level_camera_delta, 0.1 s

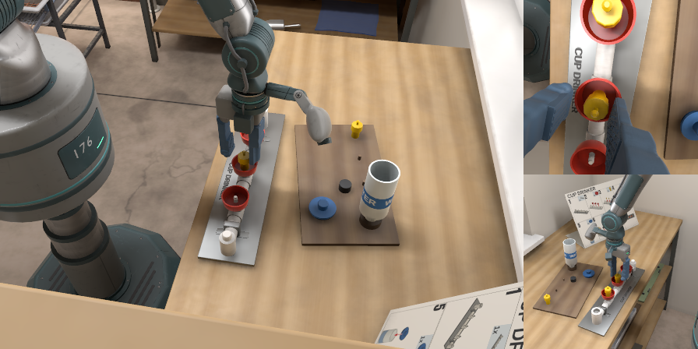R -21 693 664, 0 100 -1, 95 0 -32, 40. Base. Camera 795, 0 75 66, 100 0 0

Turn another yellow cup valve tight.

R503471501500497500500 B500500500
